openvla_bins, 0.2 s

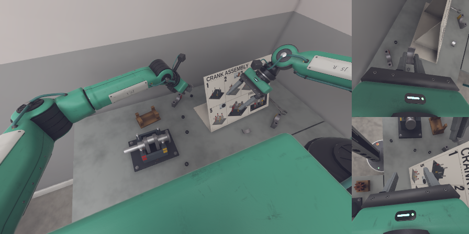R 249 -72 599, -55 60 58, -44 -80 41, 72. L 56 -140 698, 53 11 84, 60 64 -47, 19. Base. Head -22 54. Camera 683, 0 -58 -81

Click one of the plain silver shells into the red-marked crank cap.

128 128 128 128 128 128 166 107 121 168 129 111 105 31 128 128 128 128 128
